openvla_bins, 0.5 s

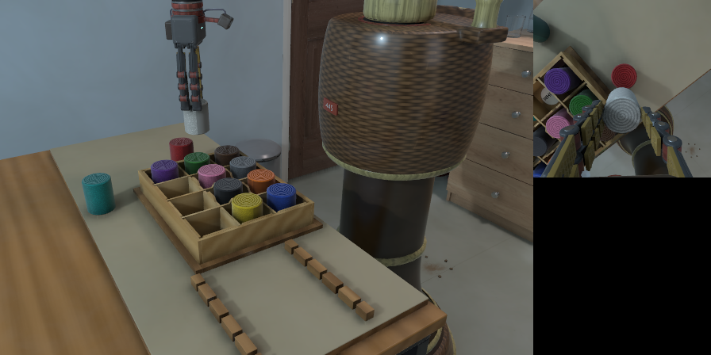R -162 -181 1020, 0 89 47, 10 -46 88, 54. Base. Camera 1257, 0 -89 -45

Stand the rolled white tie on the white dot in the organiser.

122 169 50 128 128 128 96 128 128 128
